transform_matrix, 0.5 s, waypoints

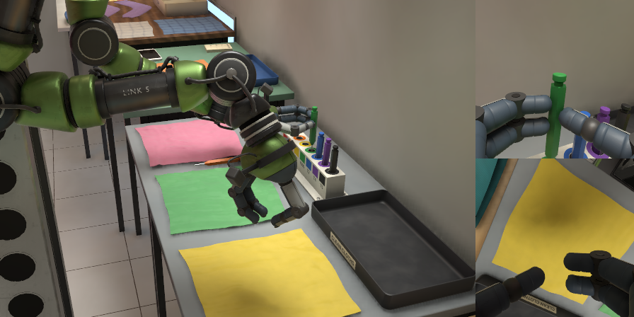R 293 -308 147, 1 0 -100, -59 81 0, 17, tips 0 -18 129, 12 17 131, -12 17 131. L 534 62 137, 91 -41 0, -41 -91 1, 7, tips 0 12 130, 12 -11 131, -12 -11 130. Base. Camera 48 -990 634, 25 85 -46, 96 -28 0
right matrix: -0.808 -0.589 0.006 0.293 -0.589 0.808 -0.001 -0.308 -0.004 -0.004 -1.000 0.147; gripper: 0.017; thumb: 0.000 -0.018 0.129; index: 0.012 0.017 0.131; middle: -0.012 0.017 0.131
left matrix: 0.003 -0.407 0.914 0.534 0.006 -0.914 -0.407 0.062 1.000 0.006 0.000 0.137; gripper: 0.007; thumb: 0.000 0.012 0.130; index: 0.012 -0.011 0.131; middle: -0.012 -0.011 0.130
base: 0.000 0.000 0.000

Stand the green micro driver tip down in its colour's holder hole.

left matrix: 0.004 -0.406 0.914 0.533 0.005 -0.914 -0.406 0.061 1.000 0.006 -0.001 0.123; gripper: 0.000; thumb: 0.000 0.008 0.128; index: 0.012 -0.007 0.128; middle: -0.012 -0.007 0.128
